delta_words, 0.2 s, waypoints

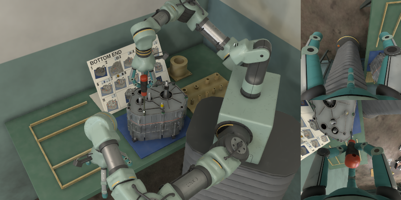R -22 923 1033, 0 100 1, -20 1 -98, 26, tips 0 -19 145, 21 7 146, -16 14 146. L -140 983 646, 0 100 1, -85 0 52, 142, tips 0 82 146, 71 -41 147, -71 -41 147. Base. Camera 1295, 0 70 71, 100 0 0

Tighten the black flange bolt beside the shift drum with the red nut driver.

R right 1 down 1 ccw 2 close 15t500508497i478502492m510486493 L away 1t500500500i500500500m501501500 B500500501
